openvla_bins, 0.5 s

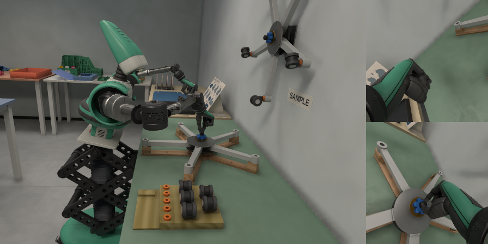R 100 44 1330, -4 95 32, 60 -23 76, 2, tips 14 34 124, 16 59 125, 6 44 75, -10 40 66, -21 39 60. L 39 -168 1755, -6 95 31, -100 -6 0, 0, tips 21 -44 80, 18 -48 125, 6 -44 74, -10 -40 66, -22 -39 60. Base. Camera 590, 6 -95 -31

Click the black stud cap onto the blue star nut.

129 118 125 128 128 128 10 128 127 128 128 129 128 128 128 128 128 128 128 127 128 128 128 128 128 128 128 128 0 128 128 128 128 128 128 128 128 128 128 128 128 128 128 128 128 128 128
